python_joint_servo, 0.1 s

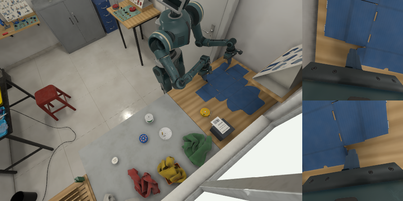R joints 47 15 -80 106 35 -98 101, 368 -1 66, 24 -3 -97, -31 -95 -4, 0. L joints 11 16 -1 106 16 -100 -12, 457 290 67, 27 0 -96, -29 -95 -8, 0. Torso joints 470. Base. Camera 601 -867 1116, -40 33 -86, 77 63 -11
right.servo_j([0.818, 0.262, -1.400, 1.852, 0.611, -1.712, 1.757])
right.gripper.move(0.000)
left.servo_j([0.185, 0.279, -0.022, 1.845, 0.281, -1.746, -0.207])
left.gripper.move(0.000)
torso.move(0.470)
base.move(0.000, 0.000, 0.000)

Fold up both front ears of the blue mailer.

right.servo_j([0.792, 0.263, -1.382, 1.857, 0.558, -1.608, 1.770])
left.servo_j([0.177, 0.235, 0.016, 1.851, 0.367, -1.777, -0.199])
